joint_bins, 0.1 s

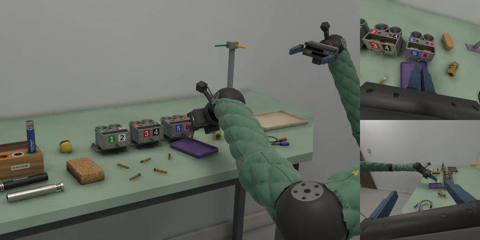R joints 7 29 43 134 -69 86 -33, 496 -426 262, 50 86 -7, 86 -49 15, 110. L joints 70 30 -76 105 -132 46 31, 831 -120 74, 53 -64 -56, -77 -64 0, 6. Torso joints 546. Camera 629 1153 497, 18 -94 -30, -98 -20 2

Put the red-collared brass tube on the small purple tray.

128 128 128 128 128 128 128 255 128 128 128 128 128 128 127 15 128
